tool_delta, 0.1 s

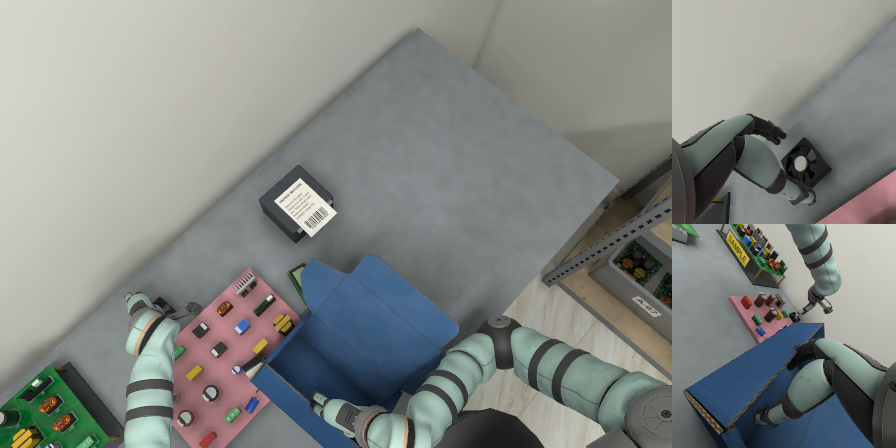R 2 965 -14, 0 100 0, -87 0 49, 67, tips 12 -1 105, 18 79 105, 4 79 105. L -373 1052 184, 1 100 0, 76 0 -65, 73, tips 13 4 105, 18 -82 106, 4 -82 106. Base. Camera 1096, 0 94 33, 100 0 0

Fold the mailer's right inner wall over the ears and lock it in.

R500500500500500500501t500501500i501500501m500499500 L500500474500500500499t500499500i500500500m500500499 B500500500
